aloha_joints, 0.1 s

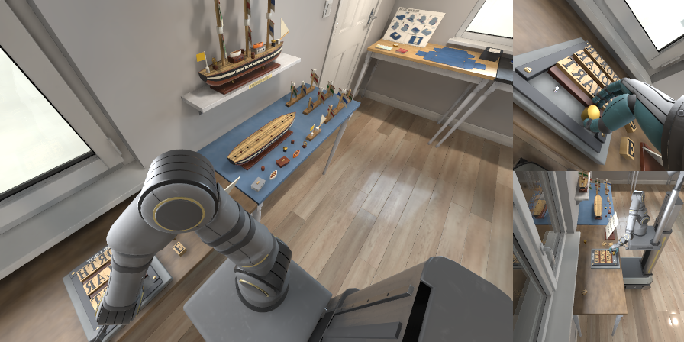R joints -18 20 39 134 94 -42 -51, 328 253 51, 1 0 -100, 100 -2 1, 33, tips 13 16 104, 20 62 106, 6 62 105. Torso joints 487. Base. Head -48 50. Camera -9 101 695, 43 -49 -76, -75 -67 0
[-0.316, 0.353, 0.688, 2.337, 1.640, -0.732, -0.897, 0.41, 0.013, 0.016, 0.104, 0.020, 0.062, 0.106, 0.006, 0.062, 0.105, 0.487, 0.000, 0.000, 0.000, -0.843, 0.865]

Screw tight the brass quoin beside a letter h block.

[-0.191, 0.257, 0.653, 2.447, 1.174, -0.383, -0.931, 0.41, 0.013, 0.016, 0.105, 0.020, 0.062, 0.106, 0.006, 0.062, 0.105, 0.487, 0.000, 0.000, 0.000, -0.842, 0.864]
